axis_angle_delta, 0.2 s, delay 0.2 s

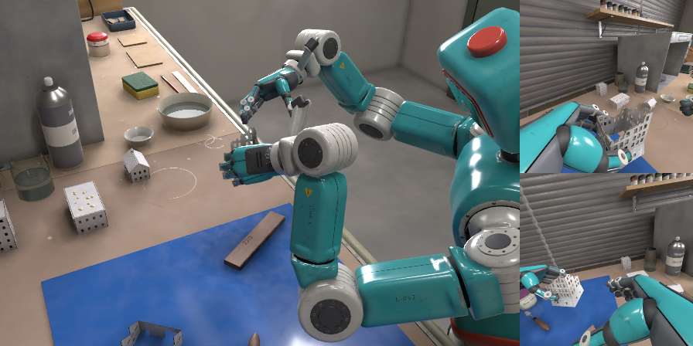R 410 -12 1111, -25 84 -48, 96 27 -3, 63, tips 10 -8 81, 14 69 82, 3 70 83, -8 70 80, -19 69 68. L 410 98 1093, 36 -67 -65, -88 -47 0, 33, tips 10 -8 82, 14 -51 83, 3 -51 83, -9 -52 80, -18 -47 72. Camera 193 687 1515, 26 -78 -58, -95 -32 0

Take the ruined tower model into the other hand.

right position: -0.1 2.0 0.1; rotation: -0.37 -0.47 0.80 5.4
left position: -2.7 -2.1 0.3; rotation: 0.01 0.05 -1.00 7.8; gripper: 1.8; thumb: 0.1 -1.5 -0.3; index: 0.0 0.8 -0.1; middle: 0.0 0.5 -0.1; ring: 0.0 0.2 0.0; little: 0.0 -0.1 0.0
